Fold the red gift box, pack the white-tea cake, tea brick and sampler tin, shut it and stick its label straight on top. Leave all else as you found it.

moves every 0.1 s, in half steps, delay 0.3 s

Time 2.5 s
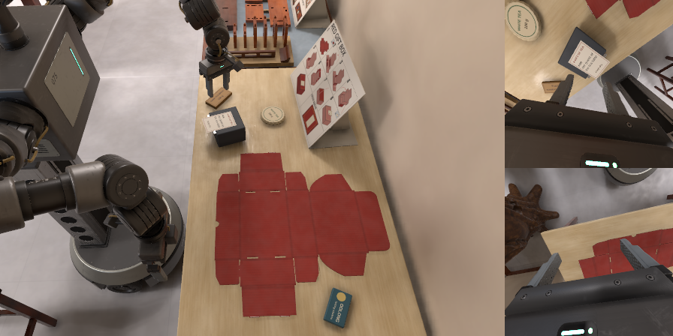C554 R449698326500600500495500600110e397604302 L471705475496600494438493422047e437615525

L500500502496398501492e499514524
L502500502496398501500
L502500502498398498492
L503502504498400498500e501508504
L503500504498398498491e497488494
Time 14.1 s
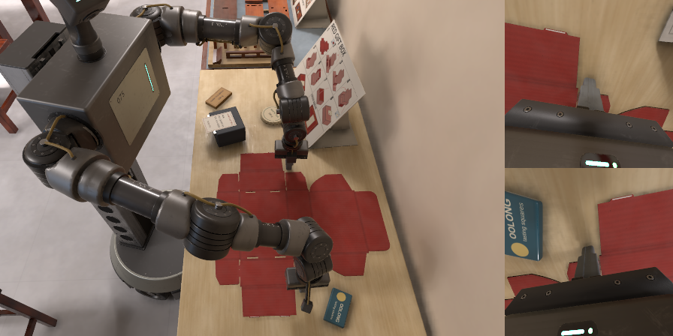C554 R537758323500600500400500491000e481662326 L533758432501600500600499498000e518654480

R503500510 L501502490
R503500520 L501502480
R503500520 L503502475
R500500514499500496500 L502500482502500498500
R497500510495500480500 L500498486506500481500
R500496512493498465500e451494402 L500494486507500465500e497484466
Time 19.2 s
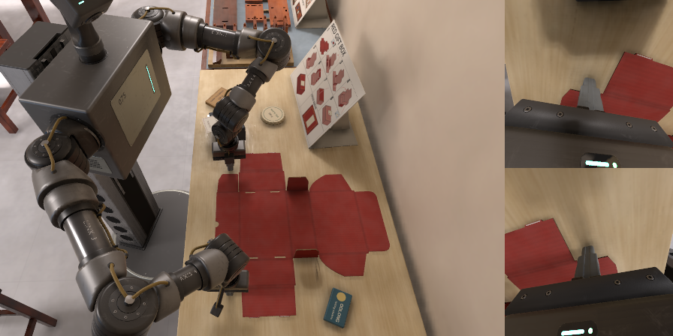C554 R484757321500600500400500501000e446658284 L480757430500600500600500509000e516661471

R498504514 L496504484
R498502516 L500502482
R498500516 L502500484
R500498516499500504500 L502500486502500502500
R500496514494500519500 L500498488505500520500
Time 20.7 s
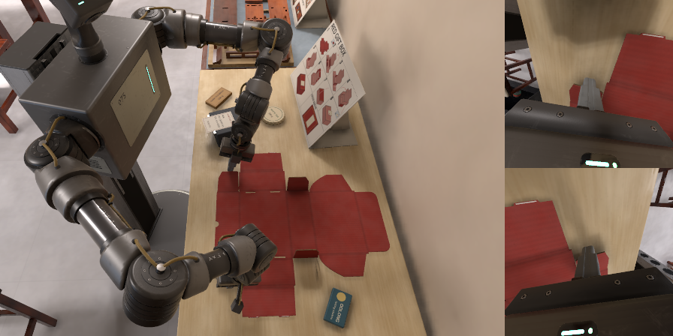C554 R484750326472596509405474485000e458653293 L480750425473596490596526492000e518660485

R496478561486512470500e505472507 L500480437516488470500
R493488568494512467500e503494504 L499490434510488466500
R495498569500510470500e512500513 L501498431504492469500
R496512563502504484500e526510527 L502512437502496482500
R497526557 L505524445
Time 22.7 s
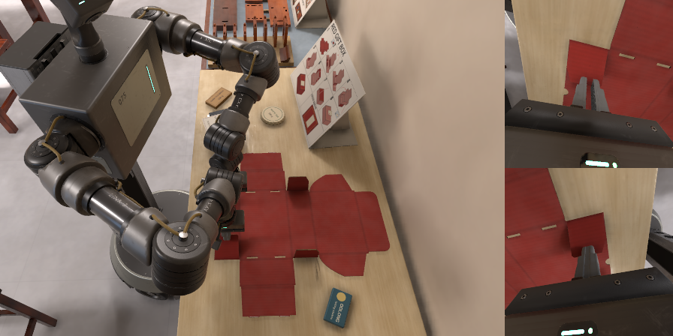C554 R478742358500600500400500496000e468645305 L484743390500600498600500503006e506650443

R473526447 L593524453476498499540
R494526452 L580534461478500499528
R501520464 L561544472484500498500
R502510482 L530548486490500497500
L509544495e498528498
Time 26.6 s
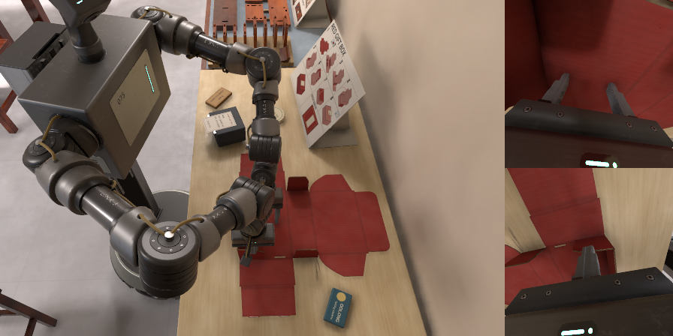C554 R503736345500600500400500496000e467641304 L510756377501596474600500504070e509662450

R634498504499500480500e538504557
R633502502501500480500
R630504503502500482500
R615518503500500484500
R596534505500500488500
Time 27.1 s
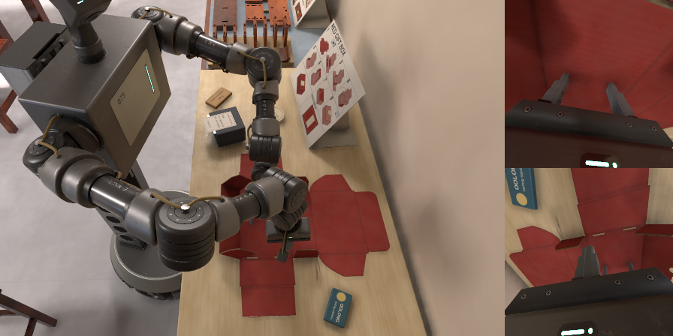C554 R529731345511599500401511496000e474640315 L510756377501596474600500504070e509662450

R563560504
R533578502500500498500
R516578500498500502500
R512562500
R508534501
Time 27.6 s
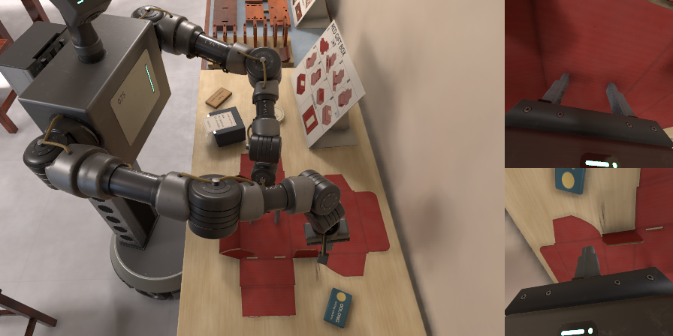C554 R556740347522598502402522497000e484654335 L510756377501596474600500504070e509662450

hold
R502504498
hold
hold
hold
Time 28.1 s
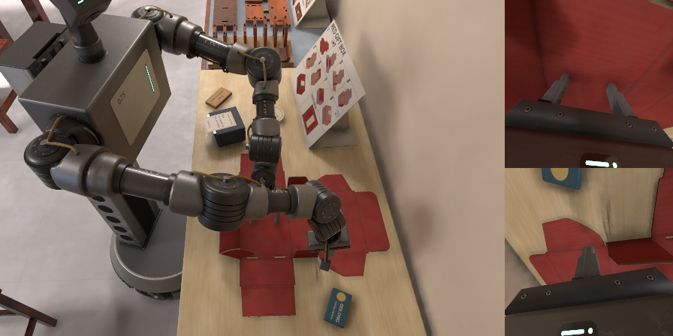C554 R558750347521598501402521496000e486660340 L510756377501596474600500504070e509662450

hold
R502504498
R502506498
hold
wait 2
R488504498
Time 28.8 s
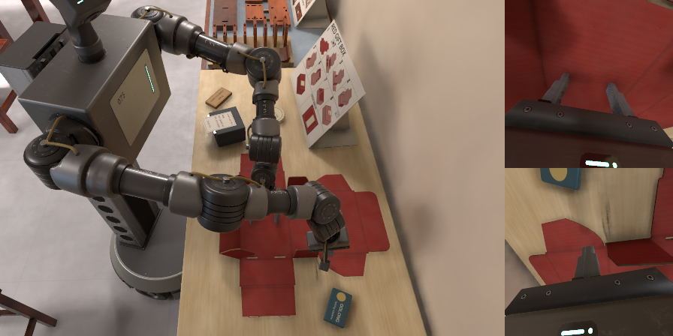C554 R558750347521598501402521496000e485661340 L510756377501596474600500504070e509662450

R473502496
R471490496
R475478497
R474468499
R466464499500500500500e481456450
R459462495501500496500
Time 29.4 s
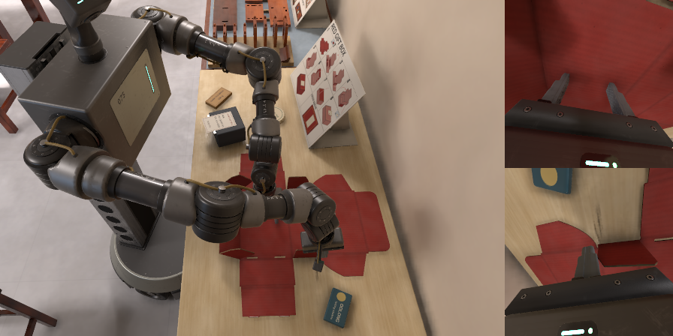C554 R553748347522598501402522496000e483656330 L510756377501596474600500504070e509662450

R453466494501500492500
R447474495501500490500
R443482496501500490500
R443492496501500492500
R441500496501500492500
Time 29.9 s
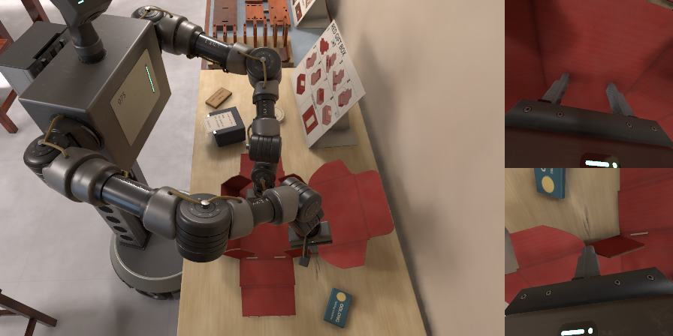C554 R543738346527596501404527496000e475647314 L510756377501596474600500504070e509662450

R441510496501498494500
R443518496501498496500e471504464
R455524496502500498500e481506476
R471524498
R488526498
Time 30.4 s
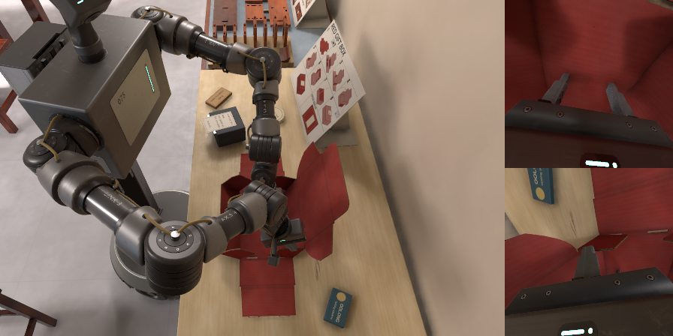C554 R527736346537593501407537496000e466646301 L510756377501596474600500504070e509662450

R496528497
hold
hold
L500490500
L498456500502500500506
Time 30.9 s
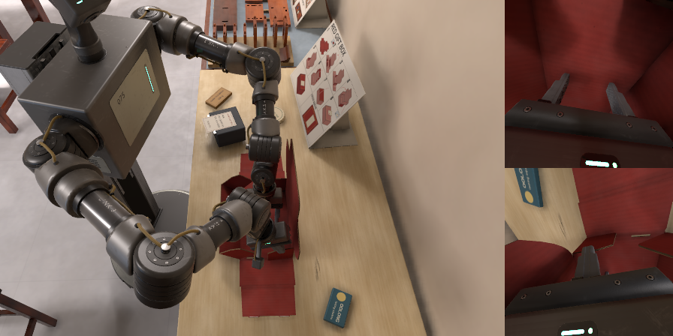C554 R522739346539592501408539497000e464647299 L510756377501596473600500504070e509663450

L491416505506500501500
L476398519514500500523e497414494
L452402537524500501500e488404483
L431418556534500501515
L427444574533500502500
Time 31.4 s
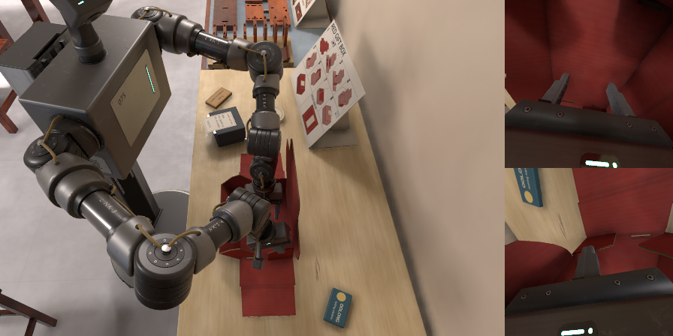C554 R522739346539592502408539497000e464647299 L508744378501597477600500504080e510651450

L435466589523500503500e496442515
R500524498 L448494598512500502500e509462537
L460518594e518494546
L478546559e518528530
L495566523502500502503e511544505
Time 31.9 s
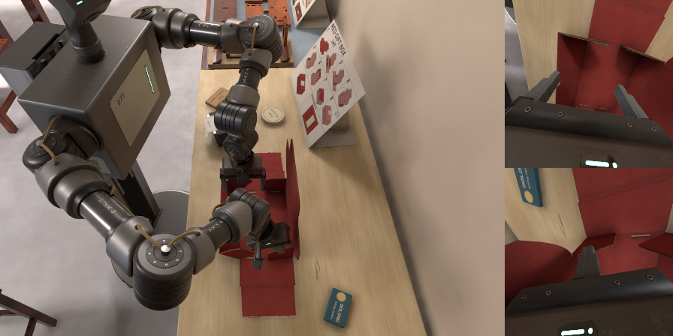C554 R522739346539592502408539497000e464647299 L492728393501600498600499504102e507636449

L504566503502500502500
L508550499
L516516500500500502496
L529488502500500500485
L536476501
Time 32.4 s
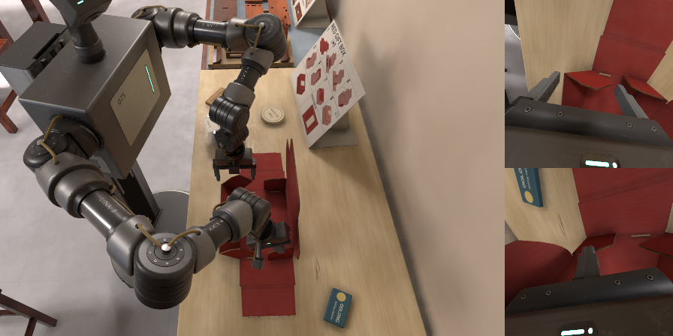C554 R522739346539592502408539497000e464647299 L487740407500600500600500504105e511644455

L536480499500500500478
L540486499
L542492500500500500496
L542498500
L542504500
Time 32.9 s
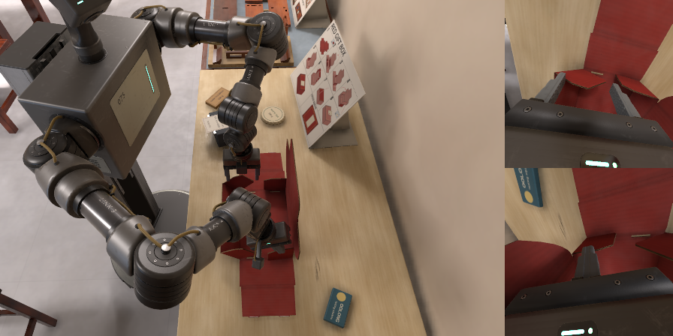C554 R522739346539592502408539497000e464647299 L494737407500600500600500504081e512640459

L540510501
L536512501
L532512500
L526514499
L516518500
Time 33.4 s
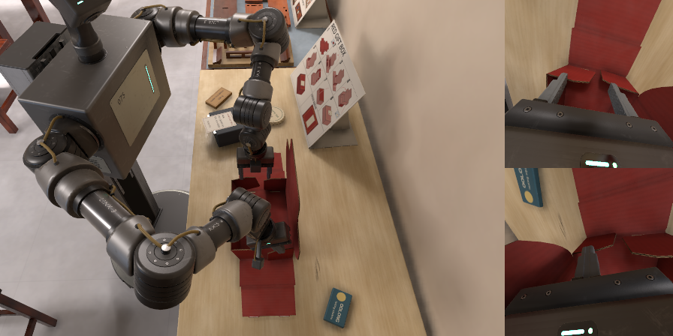C554 R522739346539592502408539497000e464647299 L504737408500600500600500504077e513641462

L508522499
L504520499
hold
hold
R496500486 L501520492
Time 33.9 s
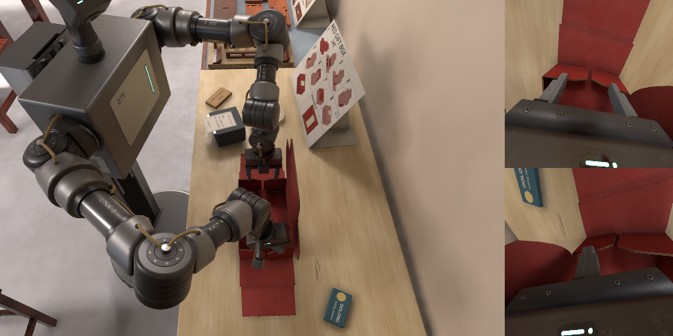C554 R522739346539592501408539497000e464647299 L509739408500600499600500504076e513642462

R492480473499494506500 L500524484502502500506
R485474451490464513500 L499526478e492510471
R477480434481432523500 L499528478
R476492425477416527500 L498530484
R477502420475410527500e490466497
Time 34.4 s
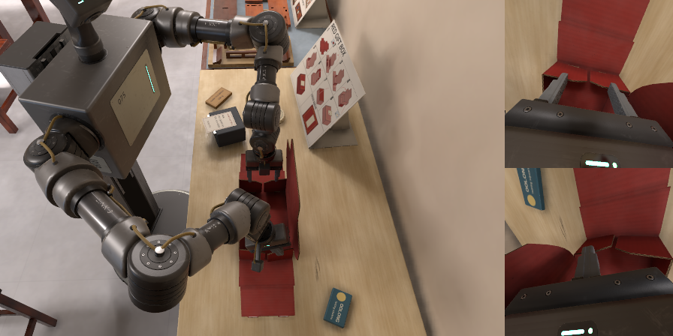C554 R519735340534594502407534485000e460644296 L509739405500600500600500503081e512642459

R482518414479408523500
R490536407485406520500e495512493
R495554400490406517500e501534494 L498526500
R499564401492408515500e508546499
R501568419494422513500e515554506
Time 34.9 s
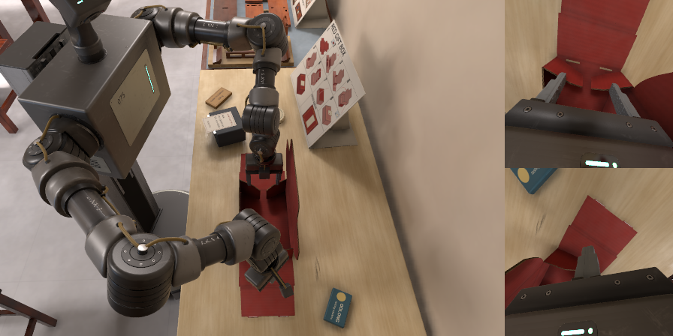C554 R513737318511599502446507416000e457639294 L509739403500600500600500503081e512642457

R502568441495440509500e513560506
R504562469497464504500e511556507
R505550489498482500500
R504530503
R503518510
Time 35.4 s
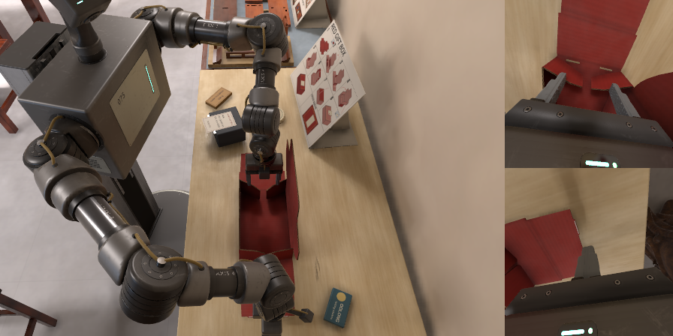C554 R512754300500600501505501400000e460654295 L509739403500600500600500503081e512642458

R502508516
R502506518
R502506516
R502504514498500498500
R504502512496498482500
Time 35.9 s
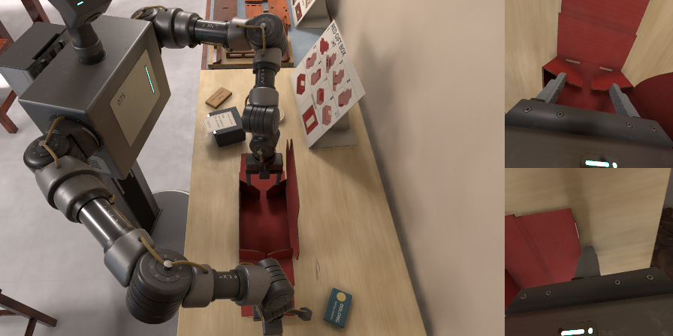C554 R512758302501600500508500400000e461656295 L509739403500600500600500503081e512642458

R504498512494498467500
R502494512497506462500
R502490512506514469500
R502484514524516483500
R502480516538514495500
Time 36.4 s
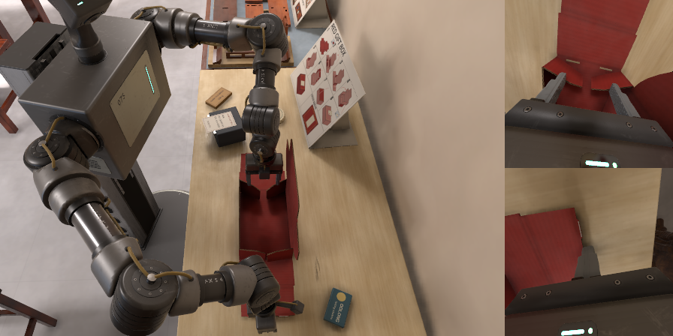C554 R512757303520598493505492400000e451656287 L509739403500600500600500503082e512642458

R503474522536508499500
R503466526524502501500
R503460536
R502462544504496501500
R500478546510488511500
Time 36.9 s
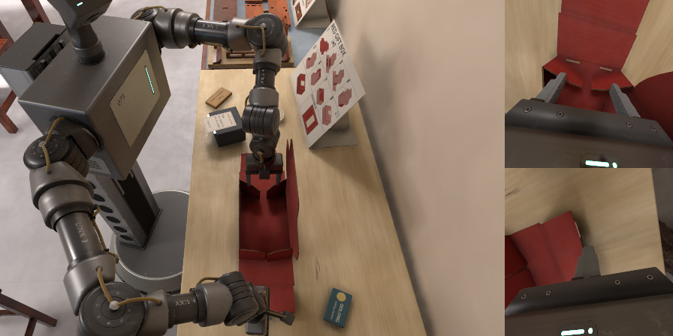C554 R512750305527595512494514401000e441655281 L509739403500600500600500503082e512642458

R496496545519480522500
R493508541526482527500
R489508542528488527500
R487514542527492523500
R487518540525492519500
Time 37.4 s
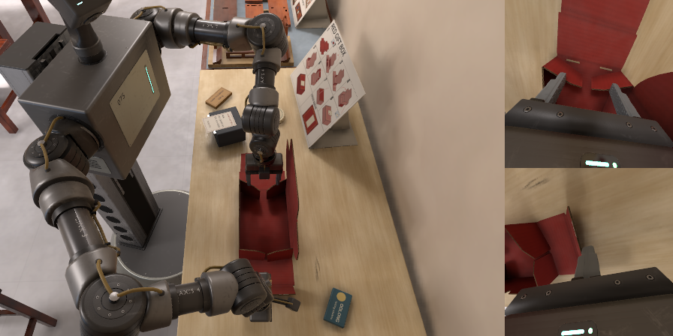C554 R511744315514596525502525403000e447652284 L509739403500600500600500503082e512642458

R493514525514496512500
R499508508505498505500
hold
hold
R499528496498500500500
